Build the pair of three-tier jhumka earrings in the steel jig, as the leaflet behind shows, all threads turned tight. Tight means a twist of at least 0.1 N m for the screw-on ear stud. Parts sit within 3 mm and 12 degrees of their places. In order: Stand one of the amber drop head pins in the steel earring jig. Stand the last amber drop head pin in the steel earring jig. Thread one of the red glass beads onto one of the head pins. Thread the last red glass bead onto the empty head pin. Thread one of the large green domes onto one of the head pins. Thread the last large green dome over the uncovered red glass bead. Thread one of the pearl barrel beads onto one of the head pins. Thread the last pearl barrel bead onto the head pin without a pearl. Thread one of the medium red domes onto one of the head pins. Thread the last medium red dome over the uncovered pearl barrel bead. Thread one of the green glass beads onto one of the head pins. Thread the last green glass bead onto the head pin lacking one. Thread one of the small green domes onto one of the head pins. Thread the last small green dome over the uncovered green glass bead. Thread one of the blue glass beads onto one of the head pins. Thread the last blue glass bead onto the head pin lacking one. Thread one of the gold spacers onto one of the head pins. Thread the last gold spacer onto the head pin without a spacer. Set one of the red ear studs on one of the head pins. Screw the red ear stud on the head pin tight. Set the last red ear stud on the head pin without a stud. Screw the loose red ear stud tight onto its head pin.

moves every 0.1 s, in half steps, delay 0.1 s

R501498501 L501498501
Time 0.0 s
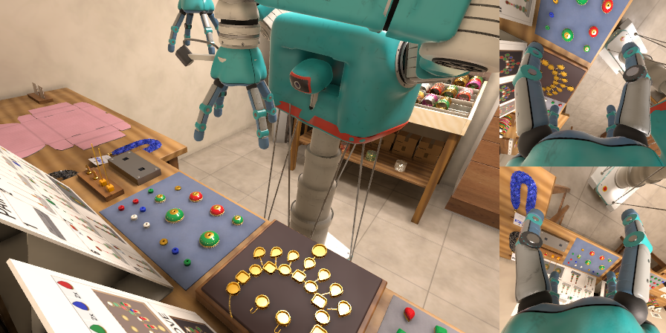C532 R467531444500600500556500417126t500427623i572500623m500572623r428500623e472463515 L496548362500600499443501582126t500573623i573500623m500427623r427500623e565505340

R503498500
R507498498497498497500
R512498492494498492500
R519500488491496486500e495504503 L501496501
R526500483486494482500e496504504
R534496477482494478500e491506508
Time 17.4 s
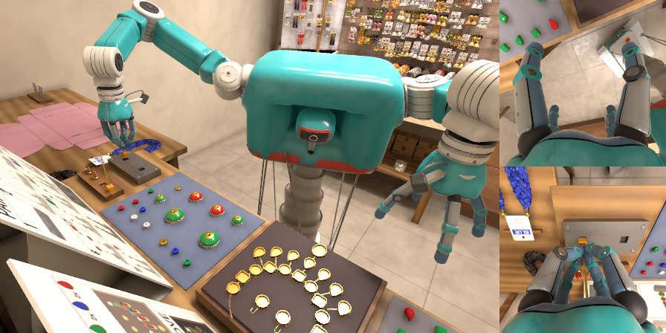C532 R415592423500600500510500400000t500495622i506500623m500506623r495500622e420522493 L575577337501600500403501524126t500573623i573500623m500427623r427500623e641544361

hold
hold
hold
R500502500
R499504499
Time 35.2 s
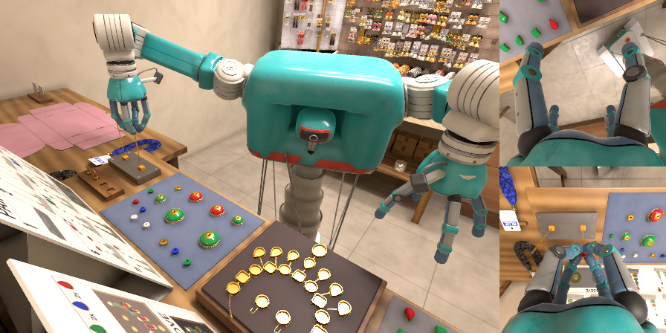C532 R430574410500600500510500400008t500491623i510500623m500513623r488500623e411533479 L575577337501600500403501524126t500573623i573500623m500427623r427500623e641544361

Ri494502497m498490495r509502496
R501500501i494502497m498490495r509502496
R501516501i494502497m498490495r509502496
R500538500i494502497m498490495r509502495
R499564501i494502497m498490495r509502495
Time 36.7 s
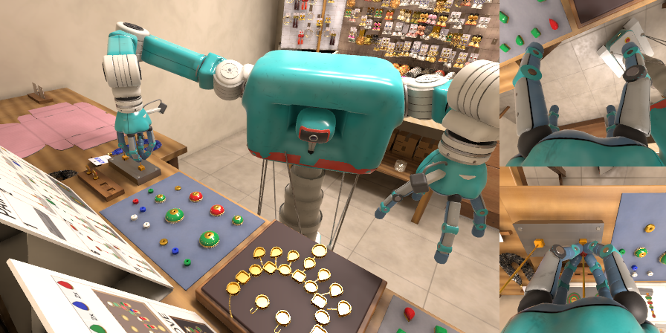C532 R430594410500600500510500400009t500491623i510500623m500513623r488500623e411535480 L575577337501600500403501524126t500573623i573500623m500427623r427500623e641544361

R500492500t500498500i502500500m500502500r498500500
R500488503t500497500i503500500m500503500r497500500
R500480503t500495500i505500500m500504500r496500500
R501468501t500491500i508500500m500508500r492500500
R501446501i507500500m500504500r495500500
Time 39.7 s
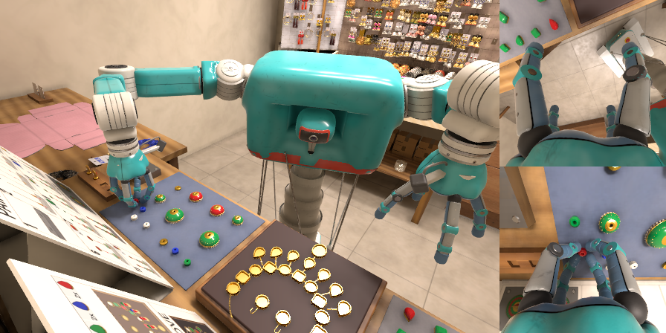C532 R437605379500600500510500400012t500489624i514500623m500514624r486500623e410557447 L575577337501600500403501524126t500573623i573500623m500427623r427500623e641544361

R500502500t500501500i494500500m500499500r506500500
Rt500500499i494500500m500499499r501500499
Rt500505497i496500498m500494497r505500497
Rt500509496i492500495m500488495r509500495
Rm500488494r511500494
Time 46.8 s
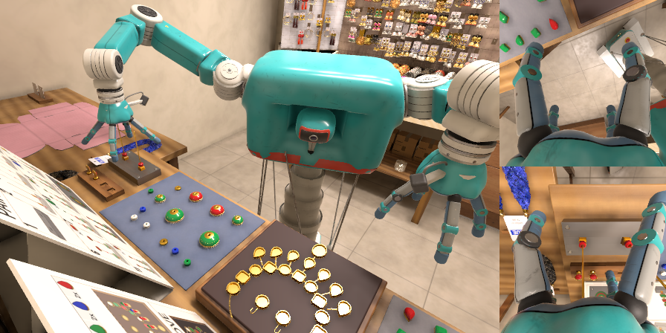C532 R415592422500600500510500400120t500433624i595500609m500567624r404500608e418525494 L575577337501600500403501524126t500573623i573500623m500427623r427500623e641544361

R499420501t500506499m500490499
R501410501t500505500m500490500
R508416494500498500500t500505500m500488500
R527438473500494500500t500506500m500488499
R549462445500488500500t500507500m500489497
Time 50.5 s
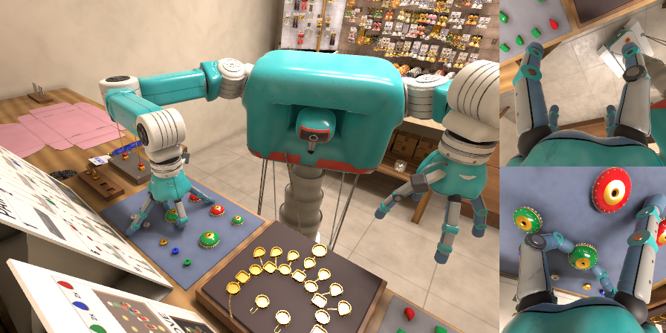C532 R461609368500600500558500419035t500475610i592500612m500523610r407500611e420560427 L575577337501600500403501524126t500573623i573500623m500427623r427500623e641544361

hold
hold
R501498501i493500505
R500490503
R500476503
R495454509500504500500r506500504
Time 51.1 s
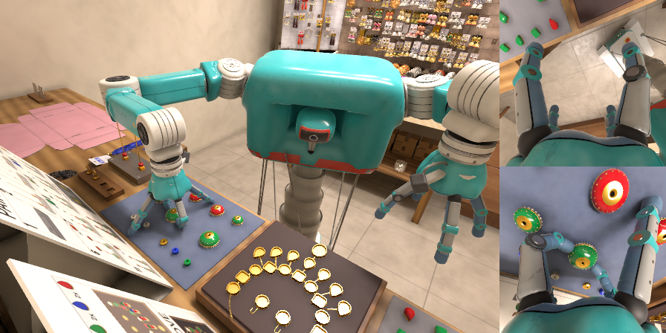C532 R462608368500600500558500419035t500475611i589500614m500523611r410500614e420559427 L575577337501600500403501524126t500573623i573500623m500427623r427500623e641544361

R482426527500512500500i496500502r506500504
R469406544499520501500
R461398556500524500500t500504498i496500502r506500503e475442555 Le501500501
R457398561500526500500i495500502
R451404567500528500500
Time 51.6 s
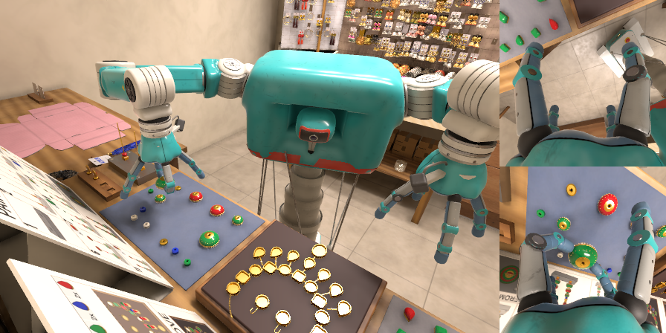C532 R455588376500600500547500412035t500475611i582500619m500523611r418500619e416549435 L575577337501600500403501524126t500573623i573500623m500427623r427500623e641543361

R446418575501530499500i495500502r504500502
R437442586501530499500
R433466593500528500500
R432488595500526500500
R441502584501522501500
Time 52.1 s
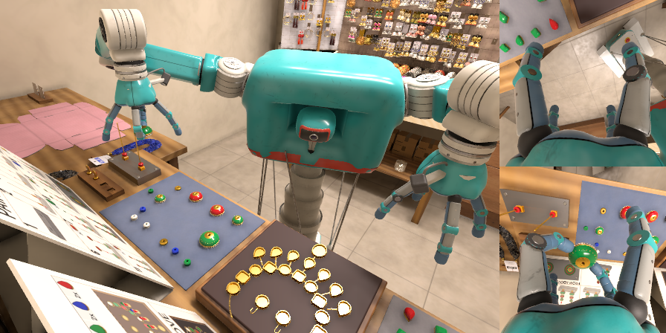C532 R440570397500600499522499402035t500475611i576500621m500523611r424500621e410538460 L575577337501600500403501524126t500573623i573500623m500427623r427500623e641543361

R461516556501516501500
R482522527
R493516507
R499508501
hold
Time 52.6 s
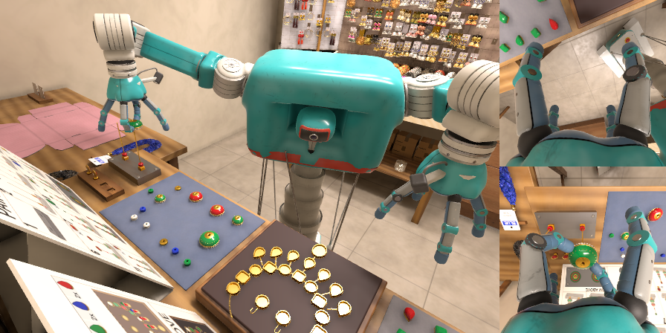C532 R430574410500600500510500400035t500475611i576500621m500523611r424500622e411532479 L575577337501600500403501524126t500573623i573500623m500427623r427500623e641543361

hold
hold
R500498500
R497500500
R497502500500502500500
R497504500
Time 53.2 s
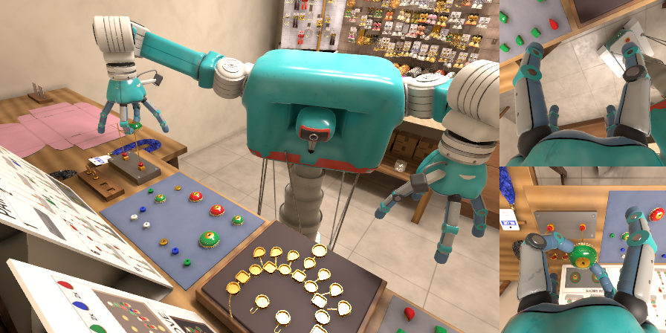C532 R430575409500600500510500400035t500475611i576500621m500523611r424500622e411533479 L575577337501600500403501524126t500573623i573500623m500427623r427500623e641543361

R500506500
R501508501
R501508501
hold
hold
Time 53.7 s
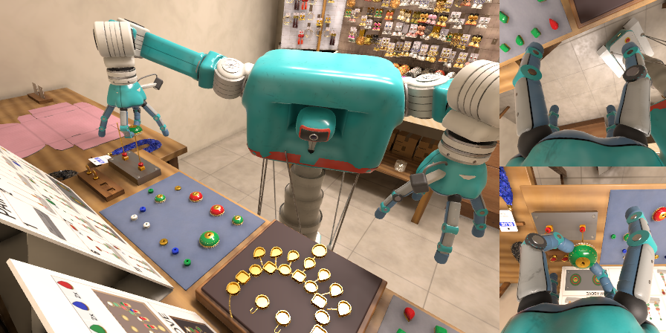C532 R430578409500600500509500400035t500475611i576500621m500523611r424500622e411533479 L575577337501600500403501524126t500573623i573500623m500427623r427500623e641543361

hold
R500510503
R500528503
R500552500
R500566500
R501558501
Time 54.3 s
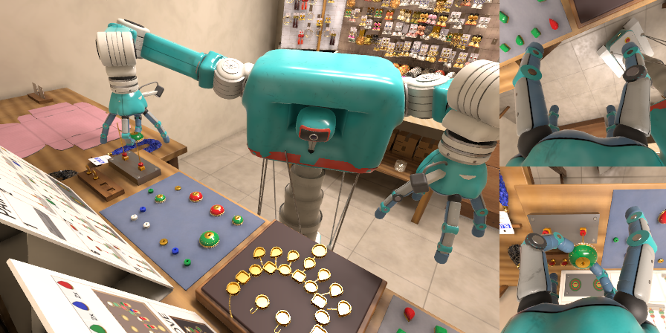C532 R430584409500600500509500400035t500475611i576500621m500523611r424500622e411533479 L575577337501600500403501524126t500573623i573500623m500427623r427500623e641543361

R501536501
R501516501
hold
hold
R500498503
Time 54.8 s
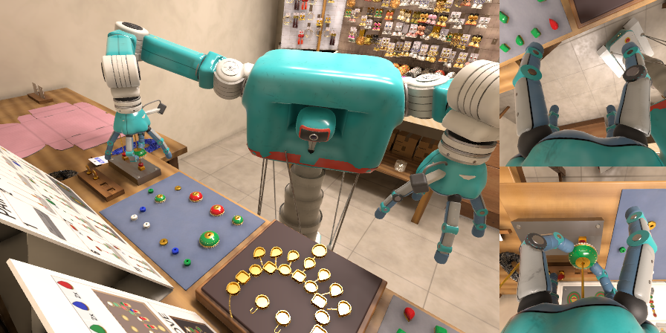C532 R430594409500600500509500400035t500475611i576500621m500523611r424500622e411535479 L575577337501600500403501524126t500573623i573500623m500427623r427500623e641543361

Rt500503498m500496498
R499496501t500501499m500498499
R500494500t500499500m500501500
R501492501t500498500m500502500
R501490501t500497500m500503500
R500480503t500495500m500504500
R499470501t500496500i509500495m500505500r490500495
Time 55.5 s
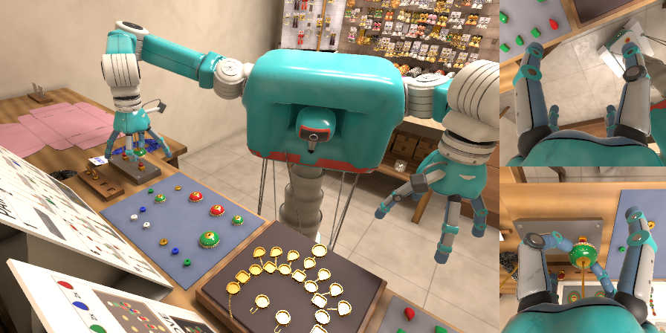C532 R430593409500600500509500400039t500473611i576500621m500525611r424500622e411535479 L575577337501600500403501524126t500573623i573500623m500427623r427500623e641543361

R500448500i514500492r487500492
R501426501m500503500r487500492
R500416503i509500494r490500493
R504418498500498500500i507500495r491500493
R524436476500496500500i506500495
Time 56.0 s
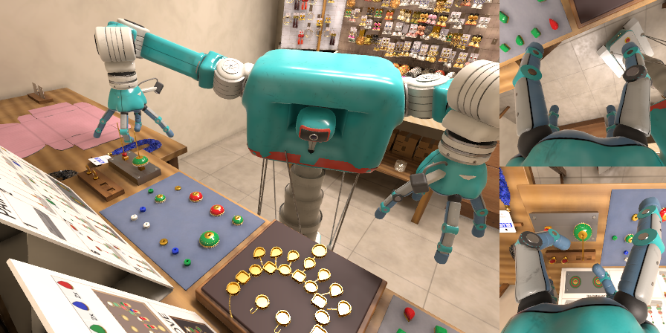C532 R430578409500600500509500400048t500469611i589500614m500530611r411500614e411533479 L575577337501600500403501524126t500573623i573500623m500427623r427500623e641543361

R547462451501492499500i505500496e491520417
R568488424501488499500r498500498
R585506407500484500500
R589526403500484500500
R588540404500484500500e533520379
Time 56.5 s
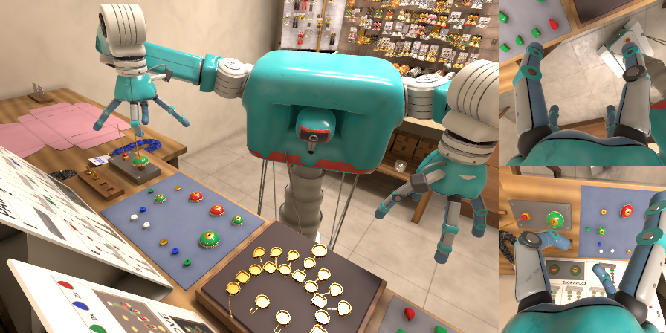C532 R444570394500600500518500402048t500469611i596500609m500531611r405500609e411538454 L575577337501600500403501524126t500573623i573500623m500427623r427500623e641544361

R585550407497484500500e542512393
R583556410497484500500
R583562410499484499500
R581564412499484499500
R579564415497484500500
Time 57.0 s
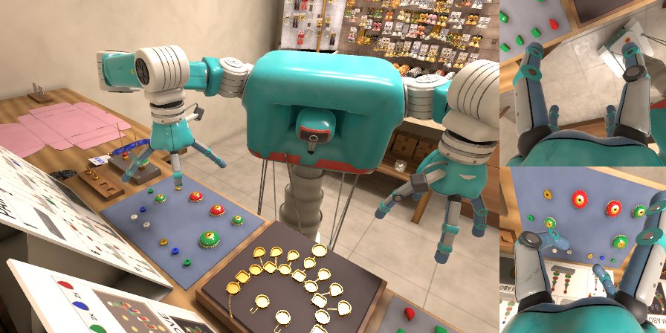C532 R467584368500600501533501405048t500469611i596500609m500531611r404500609e423545424 L575577337501600500403501524126t500573623i573500623m500427623r427500623e641544361

R571562424497486500500
R548554449499490499500
R521544476
R505528494497498500500
R500512500
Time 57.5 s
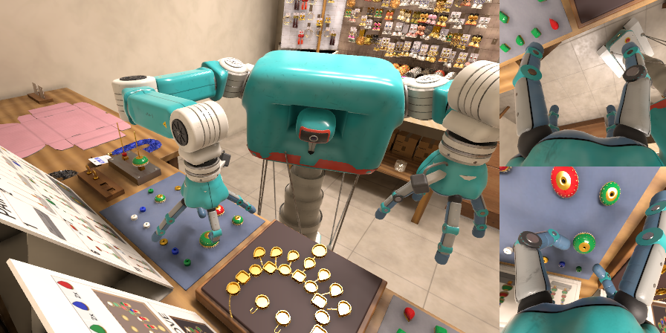C532 R482600351500600501543500409048t500469611i596500609m500531611r404500609e437554408 L575577337501600500403501524126t500573623i573500623m500427623r427500623e641544361

hold
R499500501
R500498503
hold
hold
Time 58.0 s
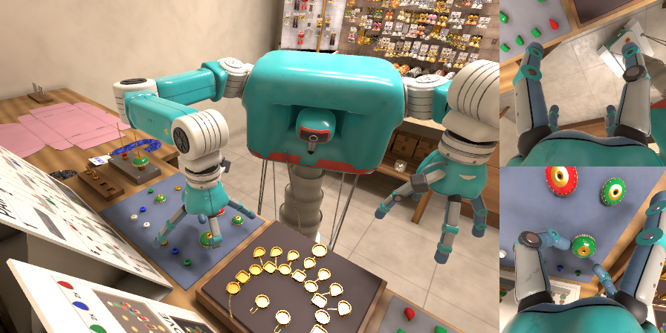C532 R482602351500600500543500410048t500469611i596500609m500531611r404500609e437556408 L575577337501600500403501524126t500573623i573500623m500427623r427500623e641544361

hold
R501514501t500505500m500495500
R504532501
R503532503t500504500
R500520503t500504500m500495500
R500508503500500500500t500506500m500495500
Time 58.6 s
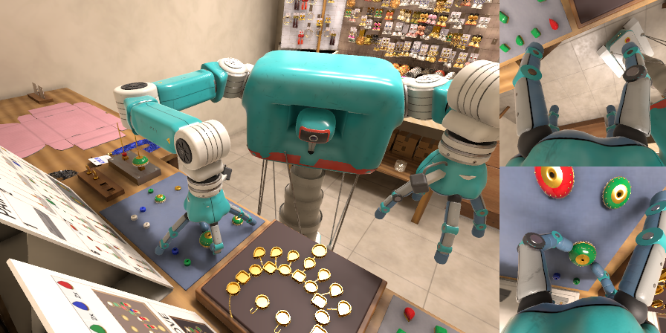C532 R483608351500600500543500410040t500473611i596500609m500527611r404500609e437558408 L575577337501600500403501524126t500573623i573500623m500427623r427500623e641544361

R501502501m500495500
Rt500500499m500498499
Rt500501498i497500502m500495497r502500502
Rt500503498i495500504m500493496r505500504
Ri495500504m500494498
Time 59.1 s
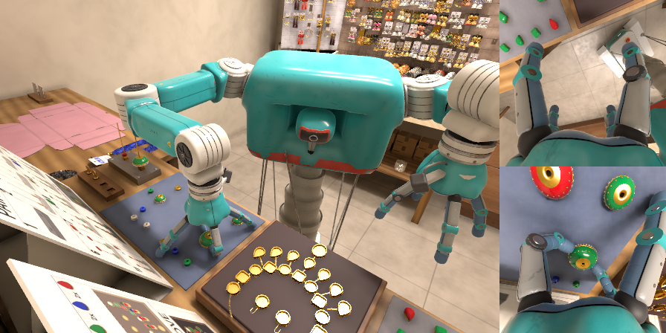C532 R483609351500600500543500410035t500475610i595500609m500524611r404500609e437559408 L575577337501600500403501524126t500573623i573500623m500427623r427500623e641544361

Ri495500504r505500504
Ri495500504m500494498r505500504
hold
R500498503i495500504r505500504e500492500
R500492503
R499478504
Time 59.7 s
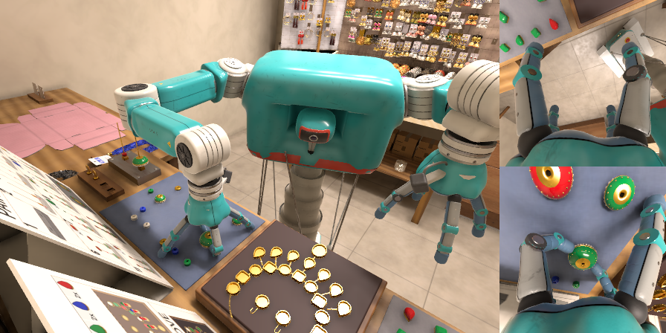C532 R483609351500600500543500410034t500476610i592500612m500523611r407500611e437558408 L575577337501600500403501524126t500573623i573500623m500427623r427500623e641544361

R492462509t500505498i494500504r505500504
R472442529500504500500i494500504r506500504
R453430552500508500500
R437428567500510500500i494500503m500493497r506500504
R431428575500512500500i495500503r506500503
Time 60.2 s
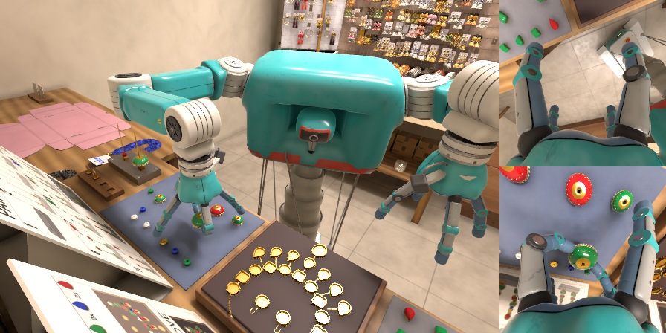C532 R477598357500600500540500408034t500476611i584500618m500524611r415500617e431552413 L575577337501600500403501524126t500573623i573500623m500427623r427500623e641544361

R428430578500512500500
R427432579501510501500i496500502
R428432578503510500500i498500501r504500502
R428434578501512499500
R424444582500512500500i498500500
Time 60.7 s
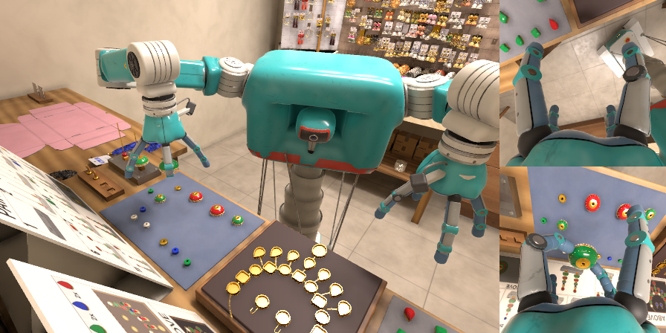C532 R458579377500600500530500405034t500476611i578500621m500524611r421500620e417543435 L575577337501600500403501524126t500573623i573500623m500427623r427500623e641544361

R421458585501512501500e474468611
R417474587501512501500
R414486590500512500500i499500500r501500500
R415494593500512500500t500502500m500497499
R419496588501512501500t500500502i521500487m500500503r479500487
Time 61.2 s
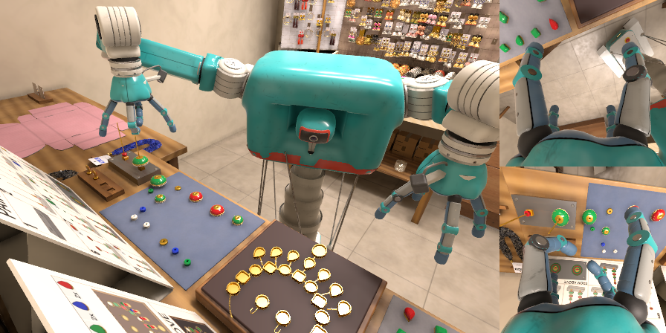C532 R436570400500600500519499402024t500480609i575500621m500518608r424500622e410535466 L575577337501600500403501524126t500573623i573500623m500427623r427500623e641544361

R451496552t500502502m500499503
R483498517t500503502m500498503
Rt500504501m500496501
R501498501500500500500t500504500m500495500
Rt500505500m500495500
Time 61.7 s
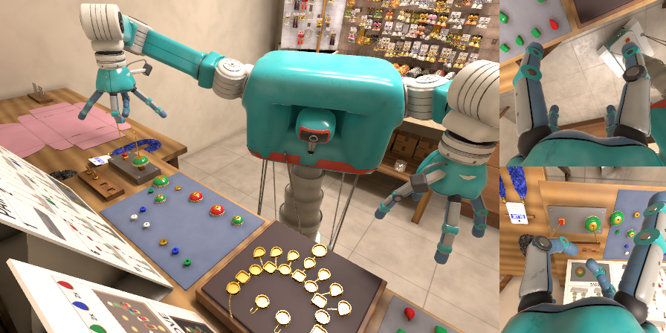C532 R424570412500600500514500401019t500483611i595500609m500516611r405500609e413531482 L575577337501600500403501524126t500573623i573500623m500427623r427500623e641544361

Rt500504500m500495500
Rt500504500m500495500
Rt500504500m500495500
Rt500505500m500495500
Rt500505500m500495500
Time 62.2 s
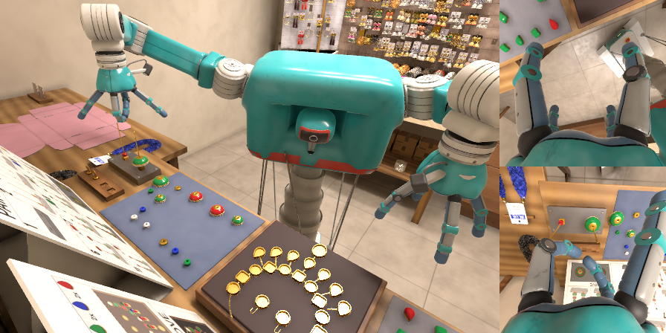C532 R424570412500600500514500401006t500489611i596500609m500509612r404500609e413531482 L575577337501600500403501524126t500573623i573500623m500427623r427500623e641544361

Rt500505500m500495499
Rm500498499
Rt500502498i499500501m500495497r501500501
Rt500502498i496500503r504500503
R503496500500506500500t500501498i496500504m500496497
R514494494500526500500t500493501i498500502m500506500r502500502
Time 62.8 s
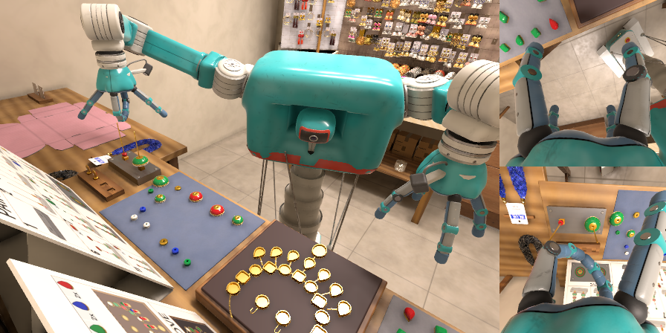C532 R424570412500600500514500401000t500494611i595500609m500504612r405500609e413531482 L575577337501600500403501524126t500573623i573500623m500427623r427500623e641544361

R528492487500548500500t500482501i502500499m500519501r498500498
R541496478500572500500t500477500i503500497m500526500r496500497
R551498473500588500500t500481500
R552500472499594499500i503500497
R552504472499594499500t500496500i502500498
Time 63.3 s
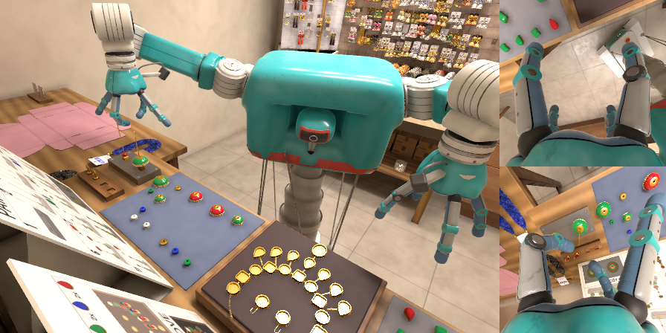C532 R433569407500600500464500407039t500473612i594500611m500525612r404500608e411533474 L575577337501600500403501524126t500573623i573500623m500427623r427500623e641544361

R551514473501594499500i502500498
R545534476501584499500
R530570484499556499500i502500498
R514598494499528499500i502500498e496518499
R504608498i502500498e496520502
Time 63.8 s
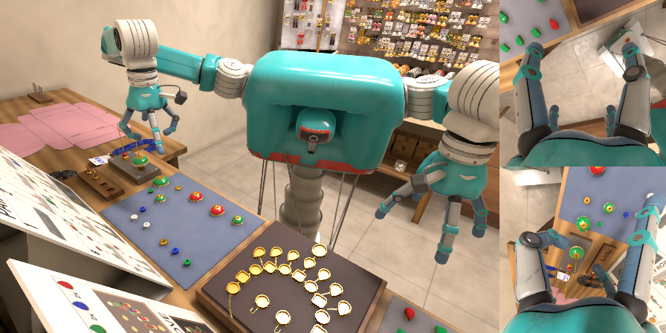C532 R445578400500600500410500457048t500469612i592500612m500531611r403500608e410537463 L575577337501600500403501524126t500573623i573500623m500427623r427500623e641544361

R501598501i504500496
R500570503
R500542503
R501520501
R501508501
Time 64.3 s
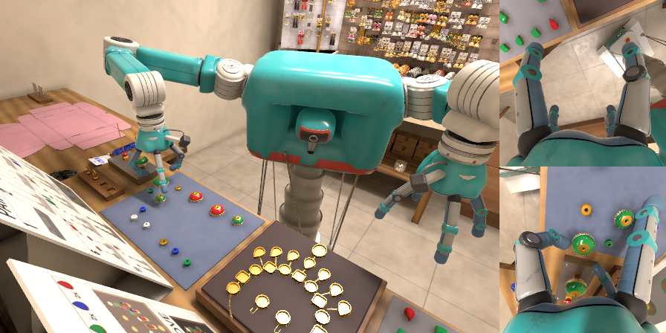C532 R445601400500600500408500461048t500469612i592500612m500531611r403500608e409543463 L575577337501600500403501524126t500573623i573500623m500427623r427500623e641544361

hold
hold
R500498500
hold
hold
hold
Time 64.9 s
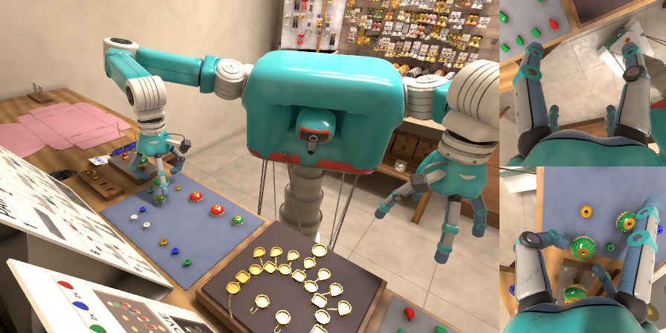C532 R445602400500600500408500461048t500469612i592500612m500531611r403500608e409543462 L575577337501600500403501524126t500573623i573500623m500427623r427500623e641544361

R499514501t500504500m500495500
R497530500
R499530499m500495500
R500520500t500503500m500495500
R500510503t500507500m500495500
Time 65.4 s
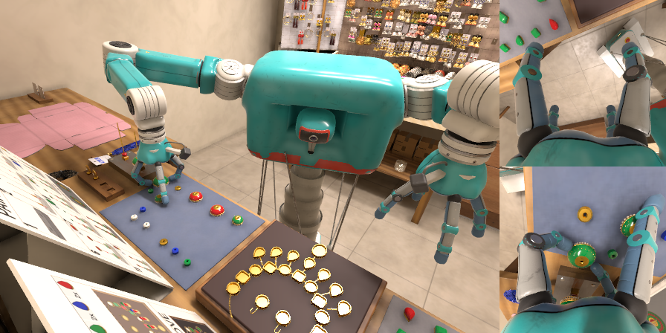C532 R445608399500600500408500461040t500473612i592500612m500526611r403500608e408545462 L575577337501600500403501524126t500573623i573500623m500427623r427500623e641544361

Rt500506500m500495500
Rt500500499m500499500
Rt500501499i503500497m500496498r501500501
Rt500502498i499500500m500493497r505500504
Ri497500502r507500505
Rt500504499i495500504r506500505
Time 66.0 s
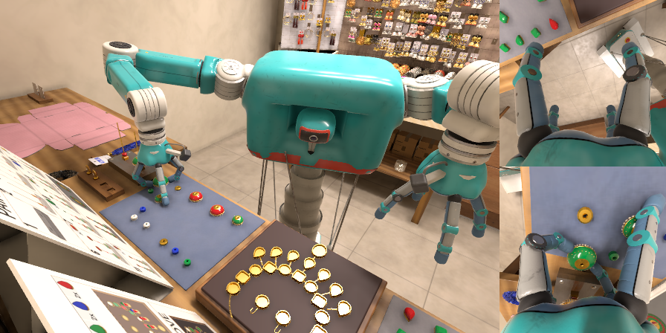C532 R445609399500600500408500461034t500475610i592500612m500523610r405500609e408545462 L575577337501600500403501524126t500573623i573500623m500427623r427500623e641544361

R500502503i495500504r505500504
Ri495500504r505500504
R500502503
R500498503
R500492503i494500504r505500504
R500476503
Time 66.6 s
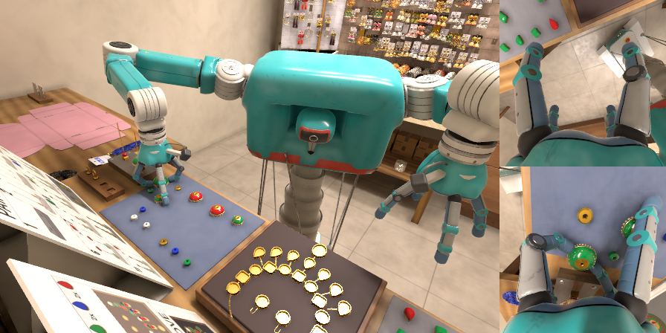C532 R445608399500600499408500461034t500476611i591500614m500523611r410500614e408545462 L575577337501600500403501524126t500573623i573500623m500427623r427500623e641544361

R500452503r506500504
R500414503i496500503r503500502
R501380501i496500503
R499366501501498501500r501500501
R491370508501490501500i501500499
